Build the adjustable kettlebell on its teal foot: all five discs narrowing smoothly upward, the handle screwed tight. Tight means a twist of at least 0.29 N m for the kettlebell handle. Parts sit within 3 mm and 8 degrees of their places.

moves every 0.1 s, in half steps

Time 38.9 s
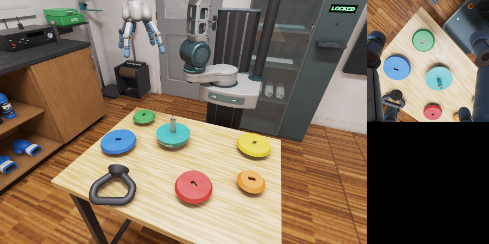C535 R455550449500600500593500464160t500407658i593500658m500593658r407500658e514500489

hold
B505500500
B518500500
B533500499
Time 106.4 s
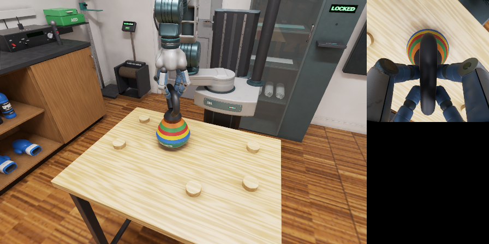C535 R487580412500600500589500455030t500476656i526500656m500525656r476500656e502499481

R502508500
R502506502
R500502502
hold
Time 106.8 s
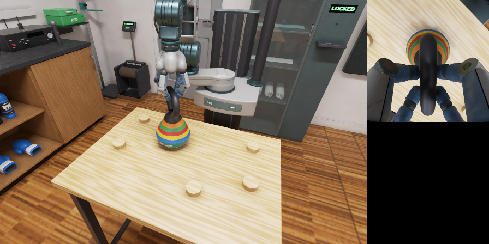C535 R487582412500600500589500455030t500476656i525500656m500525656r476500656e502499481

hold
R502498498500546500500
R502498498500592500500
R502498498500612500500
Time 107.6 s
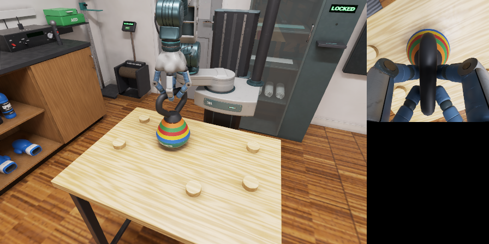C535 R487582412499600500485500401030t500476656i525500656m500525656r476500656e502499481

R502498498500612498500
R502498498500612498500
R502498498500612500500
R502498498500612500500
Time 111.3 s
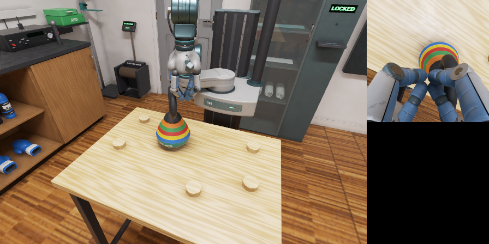C535 R498579403500600500418500557010t500484657i514500656m500514656r486500656e503500474

R447500475500472500500i504500502
R425500480498472500500
R412502503500470500500m500505502
R410502540500470500500m500506502
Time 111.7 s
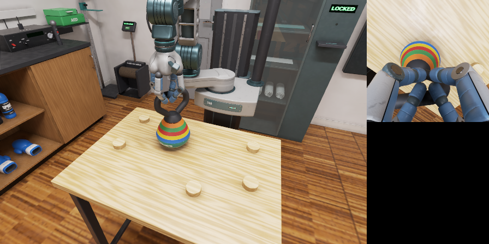C535 R482579402500600500407500537013t500483657i517500657m500515657r485500657e501500469

R433500573498470500500m500505502
R469500602500470500500m500501501r496500502
R517500603500470502500r495500502
R565500580500470502500r498500500e518504599
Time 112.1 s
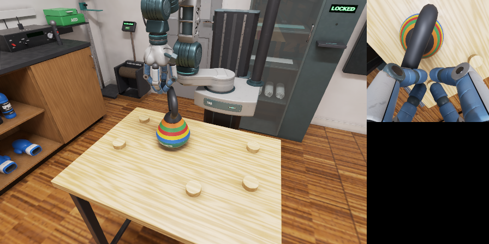C535 R479579421500600499401500516013t500486656i517500657m500518658r483500658e503500485

R595502544502470500500
R603502501502470500500t500496502
R587500451502470498500t500499500r501500500
R561500411502468498500
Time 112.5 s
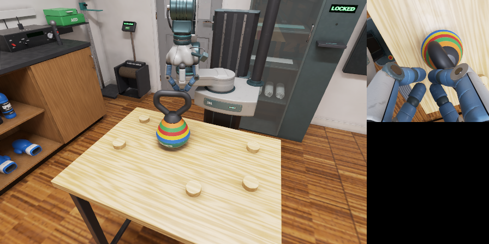C535 R498579418500600500400500494016t500483657i514500656m500517658r483500657e503501491

R517502396500470498500i504500502
R469502401500470498500
R428502427500470500500
R402502468498470500500
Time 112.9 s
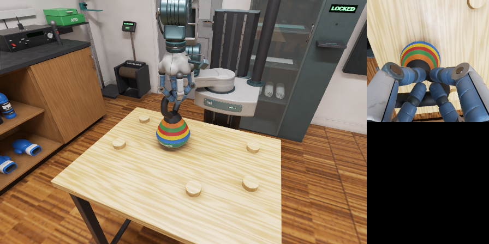C535 R490580400500600501404501471014t500483657i517500658m500517658r484500657e502499471

R401500518498470500500m500501500
R412500566498470500500r496500502
R449500592498470500500r494500503
R501498604498470502500
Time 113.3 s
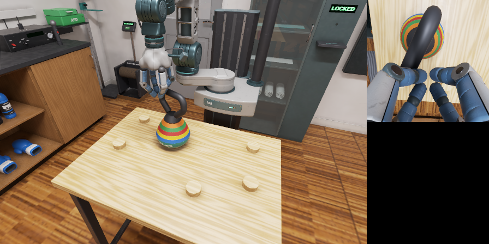C535 R476579414501600500413500450013t500485656i517500658m500517658r483500658e500499477

R550502593500470502500t500498502r499500500
R585500559500470500500t500498502
R598500512502470500500t500499501
R599502465502470500500i503500501
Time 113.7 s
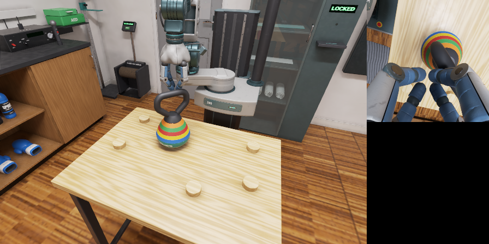C535 R493580423499600499426499432015t500483658i515500657m500517658r483500657e504501494

R573502428502470500500
R532500402502470498500
R485502397502470498500
R441502414500470498500m500504502
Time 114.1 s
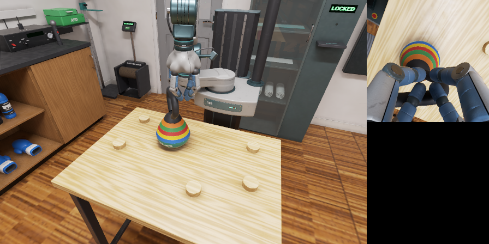C535 R497580404500600501444501417015t500483658i517500657m500516657r485500656e502499476

R411500455498470500500m500501501
R393502499498470500500
R406502544498470500500r496500502e483502530
R438500583498472500500r498500501
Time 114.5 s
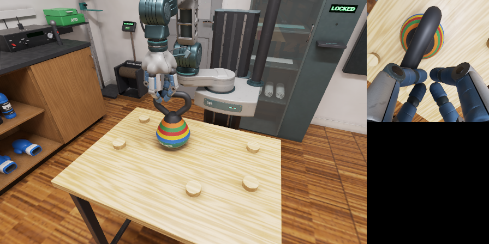C535 R477580406501600500463501407013t500485657i517500657m500517658r483500657e499500471

R481500607498472502500
R531500601500470502500r501500500
R572500571500470502500
R598500534502470500500
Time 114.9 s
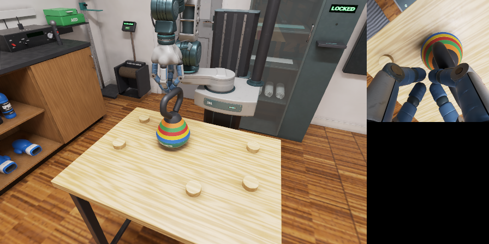C535 R486580424499600499484499401015t500483658i515500657m500517658r483500658e504500491

R599500485502470500500
R584500439502470498500
R550502406502468498500m500504501
R503502393502470498500m500504501
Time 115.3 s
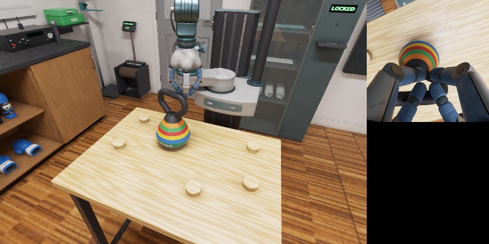C535 R500580411500600501508501400015t500483658i517500657m500516657r485500657e502500484

R454502410500470498500r499500500
R417502436498470500500
R403502476498470500500r495500502
R411500513498470500500r498500501
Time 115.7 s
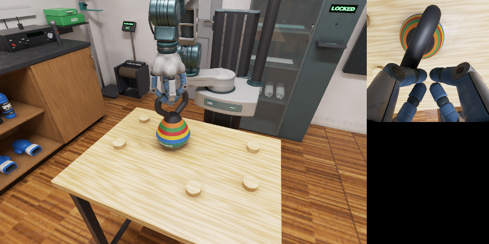C535 R484580401501600501530501405014t500484657i517500657m500518658r483500657e500500469

R431500535498470500500m500499500
R460500536498472502500
R482500524498478502500
R493500509
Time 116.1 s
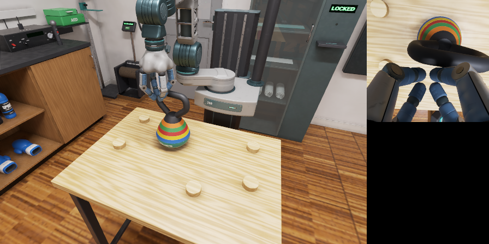C535 R476580407500600500547500412015t500483658i517500657m500517658r482500658e499500473

hold
hold
R502498500500500500500
hold
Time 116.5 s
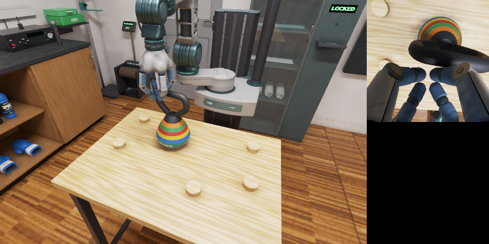C535 R476580407500600500547500412015t500483658i517500657m500517657r482500658e499500473

R500500500
R498494498500502500500t500489500i512500500m500512500r489500500
R495484494500506500500t500483500i517500500m500518500r483500500
R499474494500508500500i516500500
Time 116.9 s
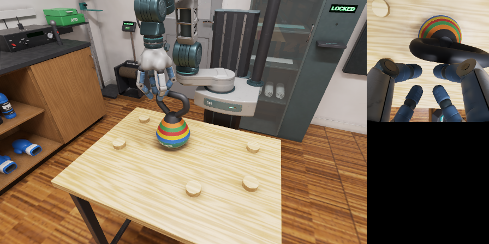C535 R475578406500600500544500410038t500471658i528500657m500528658r472500658e499500473

R508472501500510500500
R519476510500510500500
R534486519500508500500
R543496522502508500500
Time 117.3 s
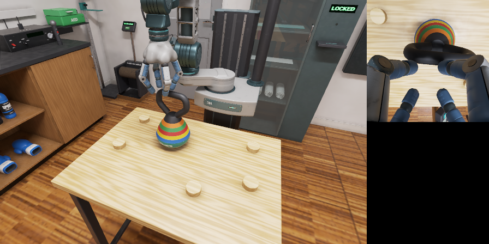C535 R480574409500600499538500408050t500466658i534500657m500534658r466500658e501499477

R547500525502510500500
R538506520500510500500
R526514513500508500500
R513522507500506498500
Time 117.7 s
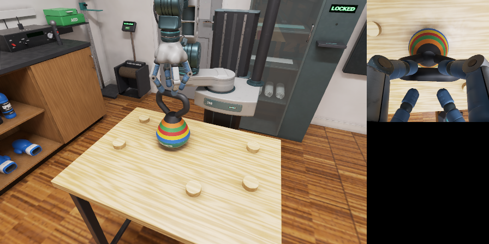C535 R487576412499600500532500405050t500466658i535500657m500535658r466500658e502499482

R504526502500504498500
R500526502
R500524500
R500518500
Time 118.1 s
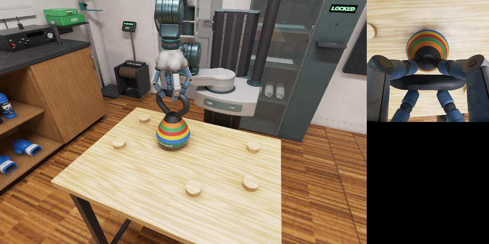C535 R488581413500600500531500405050t500466658i535500657m500535658r466500658e502499482

hold
hold
Rt500507500i494500500m500494500r507500500
Rt500513500i488500500m500488500r513500500
Rt500513500i488500500m500488500r513500500
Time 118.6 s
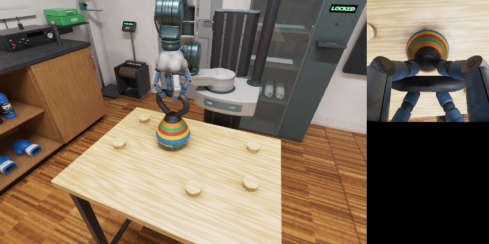C535 R488582413500600500531500405041t500471658i530500658m500531658r469500658e502499481

R500500500t500503499i488500500m500501499r500500499
Rt500510495i488500494m500484493r516500492
Rt500519489i474500485m500469483r531500482
Rt500521489i473500483m500467482r534500481
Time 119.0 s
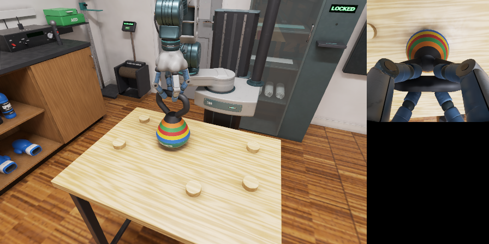C535 R488582413500600500531500405035t500475657i525500658m500529658r472500658e502499481

Rt500518491i476500486m500471485r530500485
Rt500518490i475500485m500470484r531500483
Rt500521489i471500482m499466481r534500480
Rt500517491i477500487m499472485r529500485
Rm499472485
Rm499472485
R500496500t500517492m499472485
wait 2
R500494500500530500500t500518491i475500485m499470484r531500483
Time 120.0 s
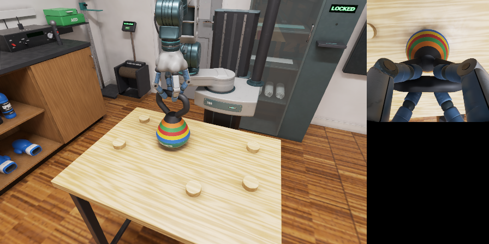C535 R488582413500600500528500404034t500475657i525500657m500528657r472500657e502499481

R500496500500560500500t500517492i477500487m499472485r529500485
R500496500502566500500t500520490i473500484m499468483r532500482
R500494500502560500500t500522488i470500481m499465479r536500479e494500499
R500494500500552500500t500524487i466500478m499462476r539500476
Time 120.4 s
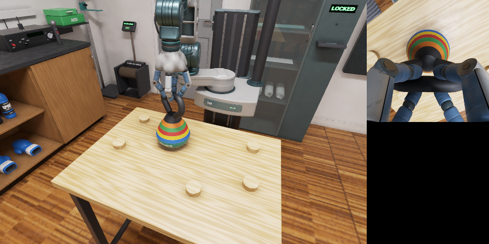C535 R488582412500600500482500402034t500475656i525500657m500528657r473500657e502499481

R500494500498542500500m498462477
R500494500500534500500m498462476
R500494500500526500500m498462477
R500494500500514498500m498462477
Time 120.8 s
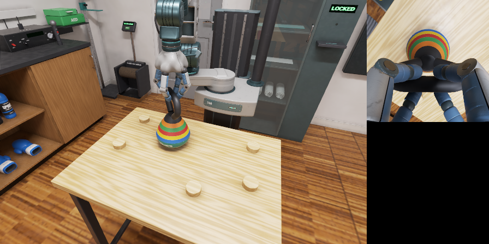C535 R488582412500600500460500408033t500475656i524500656m500528657r473500657e502500481

Rm498462477
R500494500500500500500m498462477
Rm498462477
Rm498462476
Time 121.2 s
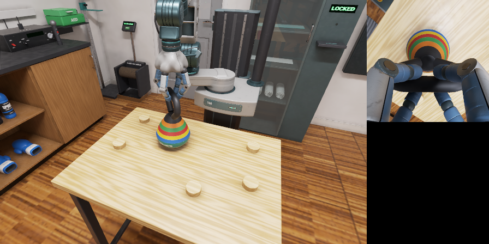C535 R488582412500600500459500409033t500475656i524500656m500528657r473500657e502499481

R500494500500506500500m498462476
R500494500500542500500m498462476
R500494500500580500500m498462477
R498494502500598498500m498462476
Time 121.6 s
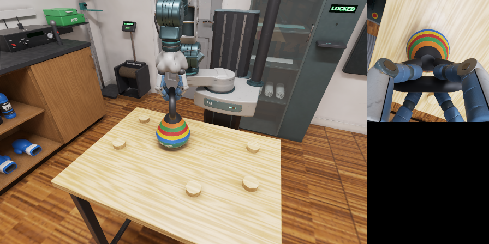C535 R488582412500600500428500431033t500475656i525500657m500527657r473500657e502500481

R498494502500600498500m498462476
R500494502500594500500m497463477
R500494502500584500500m497463477
R500494502500572500500m497463477
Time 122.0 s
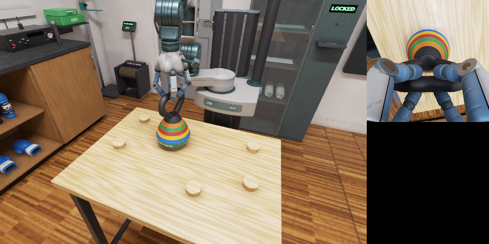C535 R488582412500600500401500489033t500475656i525500657m500527657r473500657e502500481

R500494502500560500500m497463477
R500494502500550500500m497463477
R500494502500538500500m497463477
R500494502500524500500m497463477
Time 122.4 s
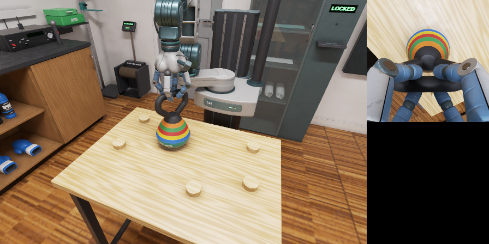C535 R487582412500600500402500519032t500475656i525500657m500527657r473500657e503500480

Rm497463477
Rm497463477
Rm497463477
R500500502500500500500m497463477
Rm497463477
